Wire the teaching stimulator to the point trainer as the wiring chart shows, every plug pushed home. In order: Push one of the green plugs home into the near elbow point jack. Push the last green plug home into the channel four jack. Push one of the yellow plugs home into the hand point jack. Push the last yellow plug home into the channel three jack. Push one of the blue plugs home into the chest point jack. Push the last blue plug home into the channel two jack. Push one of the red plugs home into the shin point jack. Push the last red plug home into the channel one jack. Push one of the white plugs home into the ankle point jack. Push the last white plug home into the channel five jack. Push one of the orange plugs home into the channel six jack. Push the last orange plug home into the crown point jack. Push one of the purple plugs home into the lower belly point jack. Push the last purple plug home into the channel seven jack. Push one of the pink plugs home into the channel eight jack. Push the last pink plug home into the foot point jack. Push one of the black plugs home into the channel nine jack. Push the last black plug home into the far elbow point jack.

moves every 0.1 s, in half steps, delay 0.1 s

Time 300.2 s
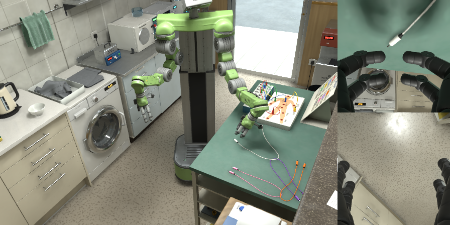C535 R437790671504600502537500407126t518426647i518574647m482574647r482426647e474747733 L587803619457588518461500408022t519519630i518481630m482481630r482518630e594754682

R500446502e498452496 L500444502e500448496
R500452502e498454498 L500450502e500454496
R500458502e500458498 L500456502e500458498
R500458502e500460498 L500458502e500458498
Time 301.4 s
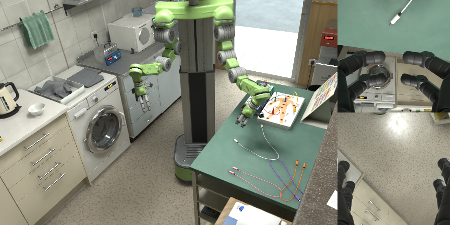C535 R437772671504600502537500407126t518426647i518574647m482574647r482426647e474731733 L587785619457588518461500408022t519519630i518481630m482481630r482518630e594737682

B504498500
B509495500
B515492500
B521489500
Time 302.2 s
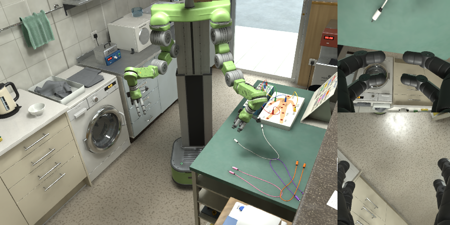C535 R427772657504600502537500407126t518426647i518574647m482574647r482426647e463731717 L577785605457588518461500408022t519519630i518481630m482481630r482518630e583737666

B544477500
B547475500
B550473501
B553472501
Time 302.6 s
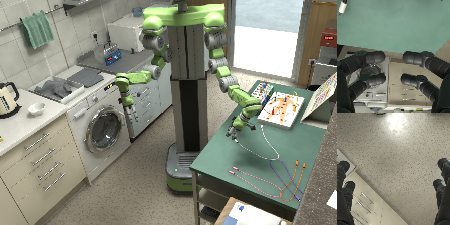C535 R414772639504600502537500407126t518426647i518574647m482574647r482426647e450731697 L564785587457588518461500408022t519519630i518481630m482481630r482518630e570737647

B555471500
B556470500
L500498502 B557470501
B557470501
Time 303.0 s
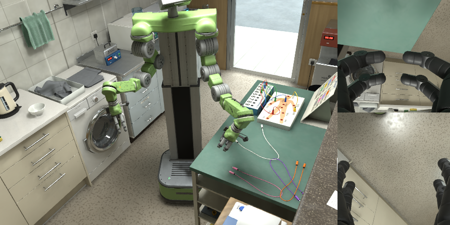C535 R398772616504600502537500407126t518426647i518574647m482574647r482426647e434731674 L548785564457588518461500408022t519519630i518481630m482481630r482518630e554737625

B557470500
B555471500
B554472500
B552472501
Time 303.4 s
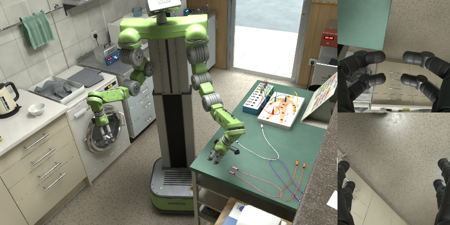C535 R382772592504600502537500407126t518426647i518574647m482574647r482426647e418731651 L532785541457588518461500408022t519519630i518481630m482481630r482518630e538737602

B549474501
B546476500
B543478500
B539479500
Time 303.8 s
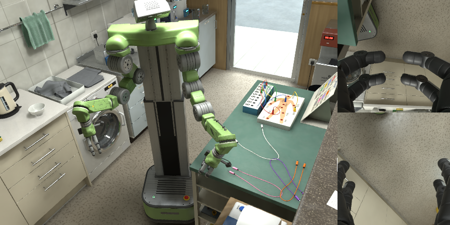C535 R368772572504600502538500407126t518426647i518574647m482574647r482426647e405731632 L519785521457588518461500408022t519519630i518481630m482481630r482518630e525737583

B534482500
B529485500
B524487501
B519490501
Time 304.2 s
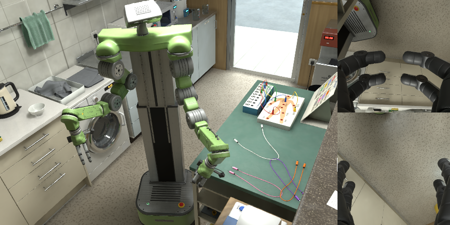C535 R359772559504600502538501407126t518426647i518574647m482574647r482426647e396731620 L509785508457588518461500408022t519519630i518481630m482481630r482518630e516737570

B513493500
B507496500
hold
hold
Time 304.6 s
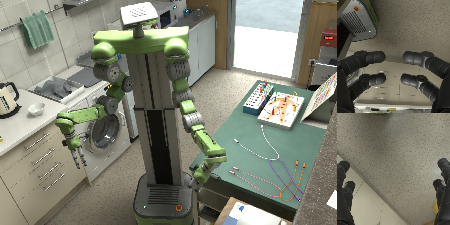C535 R356772554504600502538500407126t518426647i518574647m482574647r482426647e394731616 L506785503457588518462500408022t519519630i518481630m482481630r482518630e513737567

hold
hold
hold
hold
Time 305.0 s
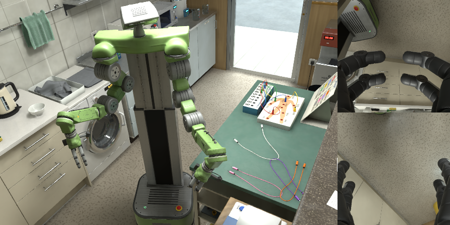C535 R357772555504600502538500407126t518426647i518574647m482574647r482426647e394731616 L507785504457588518462500408022t519519630i518481630m482481630r482518630e514737567

hold
hold
hold
L500496502508486496500
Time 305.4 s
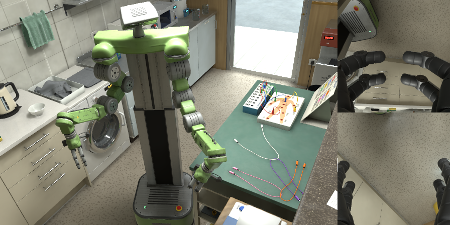C535 R356772554504600502538500407126t518426647i518574647m482574647r482426647e394731616 L507785504457588518462500408022t519519630i518481630m482481630r482518630e514737567

L500496500514472493500
L502496500516468493500
L502500504518468493500
L504498504516468491500
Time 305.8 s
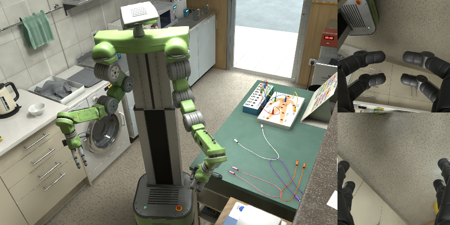C535 R356772554504600502538500407126t518426647i518574647m482574647r482426647e394731616 L507785503457588519481511403022t519519630i518481630m482481630r482518630e514735566

L506498506516468491500
L508500508516468491500
L509500510516468491500
L509500512516468493500
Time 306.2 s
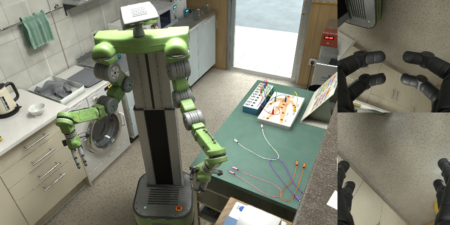C535 R356772554504600502538500407126t518426647i518574647m482574647r482426647e394731616 L509785505459589520510526404022t519519630i518481630m482481630r482518630e514733567

L511502513516468493500
L513502515516468491500
L513502517518468491500
L513504517518468491500
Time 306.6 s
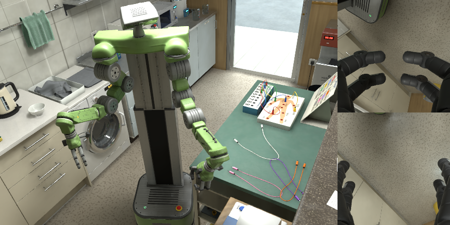C535 R356772554504600502538500407126t518426647i518574647m482574647r482426647e394731616 L512786508460589522535537414022t519519630i518481630m482481630r482518630e515731568

L515504517516468491500
L519504521516468491500
L519504523516468491500
L519504523517468489500
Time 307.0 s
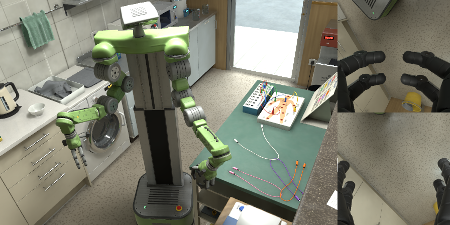C535 R356772554504600502538500407126t518426647i518574647m482574647r482426647e394731616 L515787511460589523555543428022t519519630i518481630m482481630r482518630e516729570

L519504525517468489500
L521506527514468491500
L523506527514468491500
L523506529517468489500
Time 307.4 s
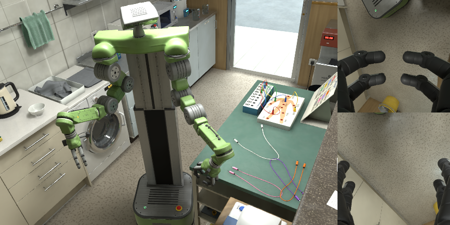C535 R356772554504600502538500407126t518426647i518574647m482574647r482426647e394731616 L520789516461589523574545450022t519519630i518481630m482481630r482518630e517729574

L525506529517468489500
L524508531516468491500
L524508531516468491500
L526506533517468489500
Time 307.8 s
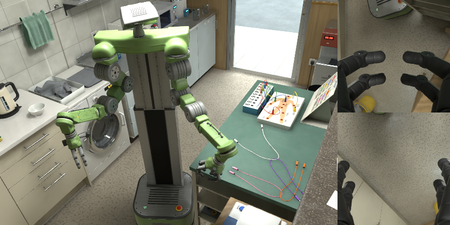C535 R356772554504600502538500407126t518426647i518574647m482574647r482426647e393731616 L525790522462589525587543476022t519519630i518481630m482481630r482518630e518728578

L526506535515468489500
L526508537515468489500
L526508537517468489500
L528506537517468489500
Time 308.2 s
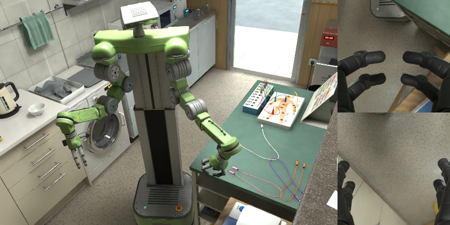C535 R356772554504600502538500407126t518426647i518574647m482574647r482426647e393731616 L531792530464590526593537504022t519519630i518481630m482481630r482518630e519727582

L528508537515468489500
L530508538515468489500
L528506539515468489500
L528506541515468489500e503506518
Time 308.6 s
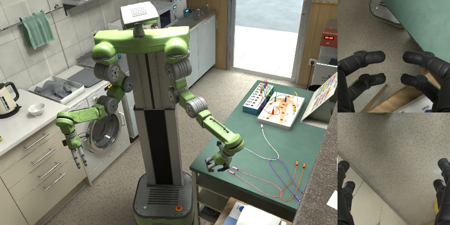C535 R356772554504600502538500407126t518426647i518574647m482574647r482426647e393731616 L538794538465590527591527531022t519519630i518481630m482481630r482518630e520726586

L528508543515468489500e503510518
L528508543517468489500e503506516
L528506541517468487500
L530506542515468487500
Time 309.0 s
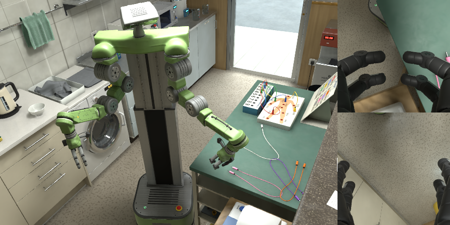C535 R356772554504600502538500407126t518426647i518574647m482574647r482426647e393731616 L545796547465589529582514555022t519519630i518481630m482481630r482518630e520728590

L530508544515468487500
L528508545515468489500
L526506541513470489500
L515504527508482492500
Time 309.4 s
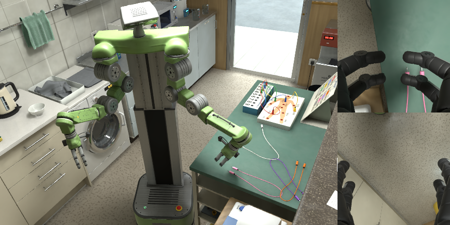C535 R356772554504600502538500407126t518426647i518574647m482574647r482426647e393731616 L551798556466589530566500575022t519519630i518481630m482481630r482518630e521728594

hold
L500498502
hold
L502498504500498498500
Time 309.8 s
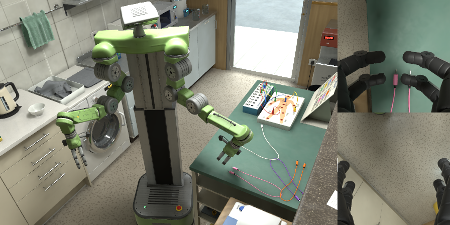C535 R356772554504600502538500407126t518426647i518574647m482574647r482426647e393731616 L553798558467589530562497578022t519519630i518481630m482481630r482518630e521728594

L511502521506486494500
L522506537510474491500e501506512
L528506543513468487500e501512516
L528506545515468487500e501514516
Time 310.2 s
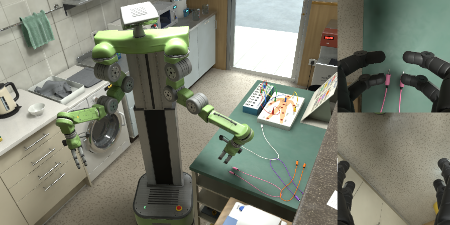C535 R356772554504600502538500407126t518426647i518574647m482574647r482426647e393731616 L556799563468590531551489585022t519519630i518481630m482481630r482518630e522729597

L526506545515468487500e501512514
L524506545513468487500e501506514
L524506543513468487500e503504514
L524506543515468487500e503504512
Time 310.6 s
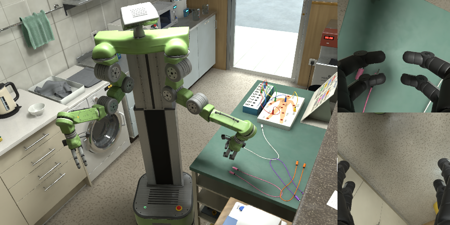C535 R356772554504600502538500407126t518426647i518574647m482574647r482426647e393731616 L562801573469590532526476594022t519519630i518481630m482481630r482518630e522731600

L524506543515468487500e503504512
L524504543513468487500e503502512
L524504543513468485500e501502512
L522504543513468485500e501504510
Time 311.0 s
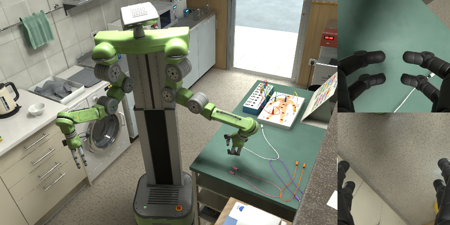C535 R356772554504600502538500407126t518426647i518574647m482574647r482426647e393731616 L568802582470589533499465594022t519519630i518481630m482481630r482518630e523731603

Re500498500 L520504541513468487500e503506510
L520504539513468487500
L520504539513468485500
L518504539513468485500
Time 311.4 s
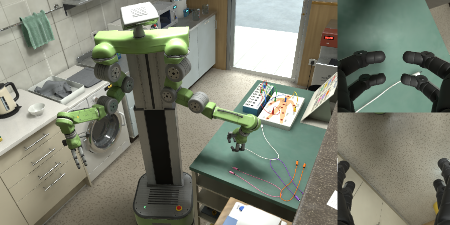C535 R356772554504600502538500407126t518426647i518574647m482574647r482426647e393731616 L573803591471589534472458586022t519519630i518481630m482481630r482518630e524732605

L516504539513468485500
L516504537513468485500
L516504535513468485500
L514504535513468485500
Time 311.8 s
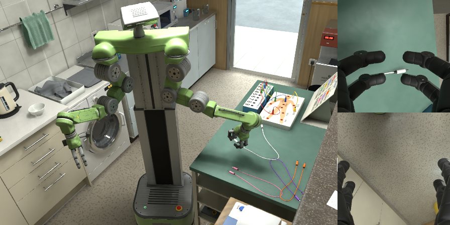C535 R356772554504600502538500407126t518426647i518574647m482574647r482426647e393731616 L577804599472589535447455572022t519519630i518481630m482481630r482518630e525733606

L512504533511468485500
L512502531511468485500
L512502531513468485500
L511504529513468485500
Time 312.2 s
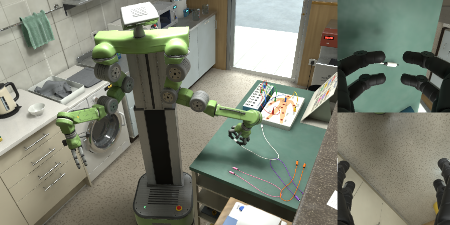C535 R356772554504600502538500407126t518426647i518574647m482574647r482426647e393731616 L580805606473589537426457551022t519519630i518481630m482481630r482518630e526733608

L511504527511468485500
L509502526511468485500
L507504524511468485500
L507504522511470485500
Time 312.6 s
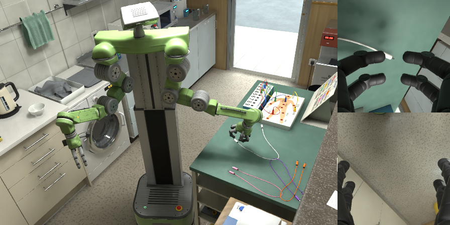C535 R356772554504600502538500407126t518426647i518574647m482574647r482426647e393731616 L582806611474589538411463527022t519519630i518481630m482481630r482518630e527733609

L507504520511468485500
L505502518511468483500
L503502516511468483500
L501502514511468485500
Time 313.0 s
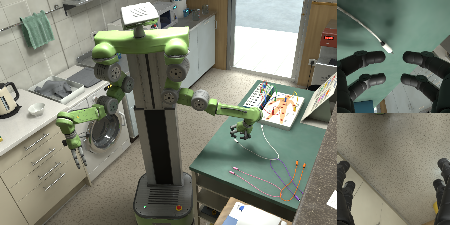C535 R356772554504600502538500407126t518426647i518574647m482574647r482426647e393731616 L584807616476589539403474498022t519519630i518481630m482481630r482518630e527733610

L501504512511468485500
L501504512511468483500
L500504510511468483500
L498504506511468485500
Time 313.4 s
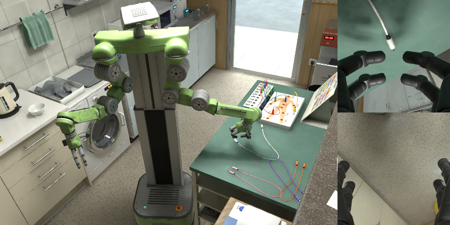C535 R356772554504600502538500407126t518426647i518574647m482574647r482426647e393731616 L584808618477589540404486475022t519519630i518481630m482481630r482518630e527733611

L496504504509468484500
L496504504509472484500
L498502502506482490500
hold
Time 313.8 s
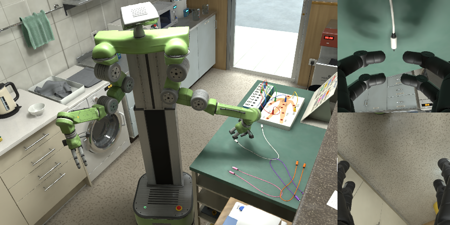C535 R356772554504600502538500407126t518426647i518574647m482574647r482426647e393731616 L584810619478588541411499454022t519519630i518481630m482481630r482518630e526733611

hold
hold
Re500498500 L493520512512502507500e510518495
L489538519523502511500e525530487
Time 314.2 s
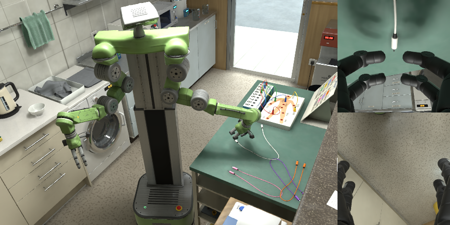C535 R356772554504600502538500407126t518426647i518574647m482574647r482426647e393731616 L583811620476586545412500453022t519519630i518481630m482481630r482518630e527734610

Re500500500 L491542516525500513500e531532484
Re500496500 L494538510523502513500e533532482
L496532506521502511500e533526482
Re500502500 L498528504520502509500e529524481
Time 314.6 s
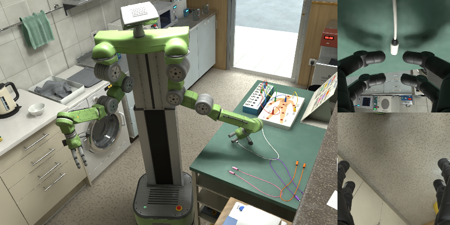C535 R357772554504600502538500407126t518426647i518574647m482574647r482426647e393731616 L582820622468573560411499454022t519519630i518481630m482481630r482518630e535741606

L498514502
L498504500502500500500
hold
hold
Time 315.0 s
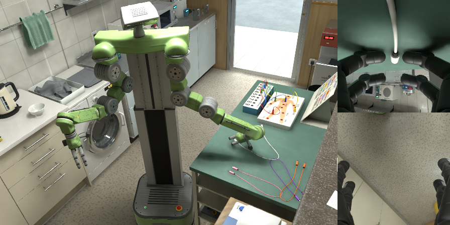C535 R356772554504600502538500407126t518426647i518574647m482574647r482426647e393731616 L582821622467569564411500454021t519518630i518481630m482481630r482518630e538742604

Lt500498501i500502501m500503500r500498500
Lt500495501i500504501m500505500r500495500
hold
Li500505500m500505500r500495500
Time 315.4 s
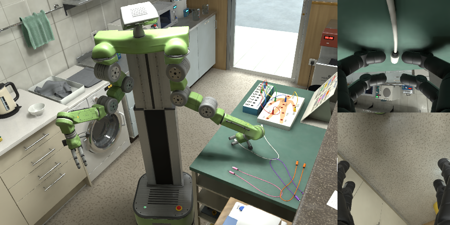C535 R356772554504600502538500407126t518426647i518574647m482574647r482426647e393731616 L582821622467570564411500454015t519514630i518484630m482485630r482515630e538742604

Lt500498500i500505500m500505500r500495500
Lt500498500i500505500m500505500r500495500
Lt500497500i500504500m500505500r500495500
Lt500502501i500499501m500505500r500495500
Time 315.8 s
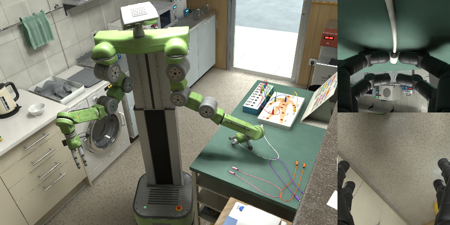C535 R356772554504600502538500407126t518426647i518574647m482574647r482426647e393731616 L582821622467570564411500454009t519513630i518488630m482490631r482510630e537742604

Lm500505500r500495500
Lt500499500i500502499m500502499r500498499
Lt500495498i500508496m500506495r500494495
L498502502t500491496i500513493m500512491r500489491
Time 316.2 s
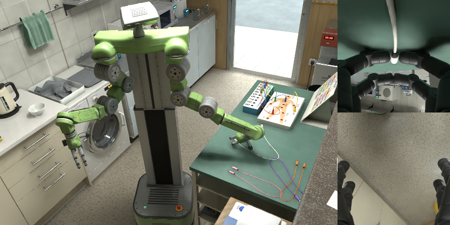C535 R356772554504600502538500407126t518426647i518574647m482574647r482426647e393731616 L582821622467570564411500454009t519513630i518488630m482493631r482507631e537742604

Lt500491495i500514492m500513491r500487491
L498494502t500490495i500515492m500513492r500487492
L498486502
L498476502t500492496i500513493m500511494r500489494
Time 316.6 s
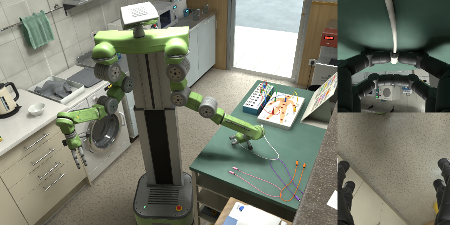C535 R356772554504600502538500407126t518426647i518574647m482574647r482426647e393731616 L582820622467570564411500454006t519511630i518489630m482495629r482505629e537742605

L500466502t500495498i500509496m500506497r500494497
L498458502t500496498i500507496m500505498r500495498
L498454502
L498470502i500508496m500506497
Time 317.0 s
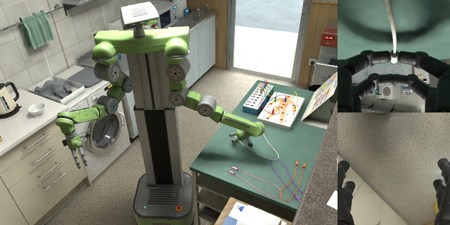C535 R356772554504600502538500407126t518426647i518574647m482574647r482426647e393731616 L582813622468570564411500454006t519511630i518489630m482494630r482505629e534738605

Lt500494497i500509495m500508496r500493496
Lt500495498i500508496m500506497r500494497
Lt500496498i500507496r500495497
L500498502
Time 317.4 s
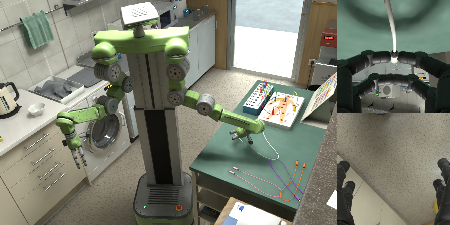C535 R357772554504600502538500407126t518426647i518574647m482574647r482426647e393731616 L582810622467570564411500454006t519511630i518489631m482494630r482505629e534738605

hold
L502486500
L508464498
L514440495500504496500
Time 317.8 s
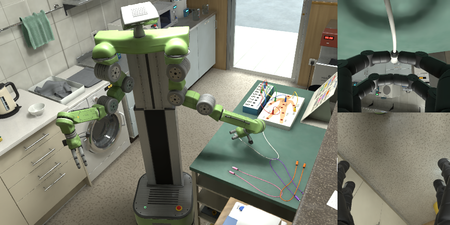C535 R356772554504600502538500407126t518426647i518574647m482574647r482426647e393731616 L583807622467570564411500454006t519511630i518489630m482494630r482506629e535736605

L523418489502510490500
L527404483503516486500t500495497i500508496m500506496r500494497e476474497
L529400481503518482500i500509495m500508496r500493496e472480497
L531400478505520480500t500493496i500511494m500509494r500491495
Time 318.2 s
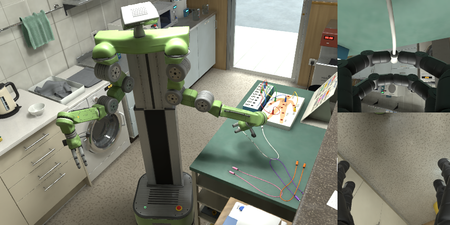C535 R357772554504600502538501407126t518426647i518574647m482574647r482426647e393731616 L588790619480572567408509463006t519511630i518489631m482494630r482506629e530730605

L533400476507520482500t500492495i500512493m500511493r500490494
L535400472507520484500i500514492m500512492r500488493e493486488
L534402470507518484500t500491494i500515491m500513491r500487492e499490486
L534402470507518486500e507484482
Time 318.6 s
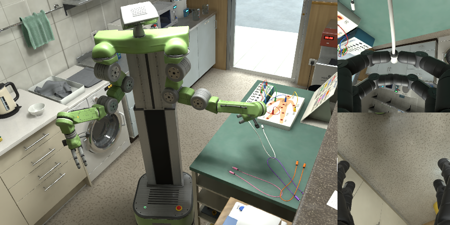C535 R356772554504600502538500407126t518426647i518574647m482574647r482426647e393731616 L596768613500570571405523478006t519511630i518489630m482494630r482505629e527727603

Re500498500 L534400470507518488500t499491495i500514492m500512493r500488493e515488479
L534402468506516490500t499492495i500513493m500511494r500490494e519486475
L534402466508516490500t500493496i500511494m500509495r500491495
L532404466510516493500t500495498i500508496m500506497r500494498
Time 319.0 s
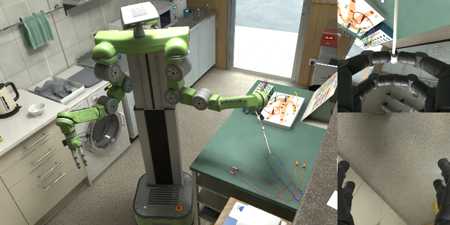C535 R356772554504600502538500407126t518426647i518574647m482574647r482426647e393731616 L605743604518565574406533493006t518511630i518489631m482494630r482505629e531722597

L530404465510516495500t500494497i500510495m500508496r500493496
L530402465510516497500t500495498i500508496m500506497r500494497
L528400463510516499500t500495497
L528400463510516499500t500494496i500510494m500508495r500492495e526450465
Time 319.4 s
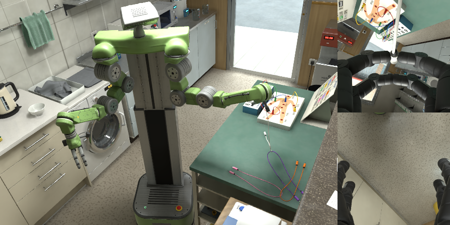C535 R356772554504600502538500407126t518426647i518574647m482574647r482426647e393731616 L612724597527560576406535506006t518511631i518489631m482494630r482505630e537713590

L528402463512516501500t500493496i500512494m500510494r500491495e528454465
L526402463514516503500t500492495i500513492m500511493r500489493
L524402461514518505500t500491494i500515491m500512492r500488492
L522402461514518507500t500490494i500516490m500514491r500487491
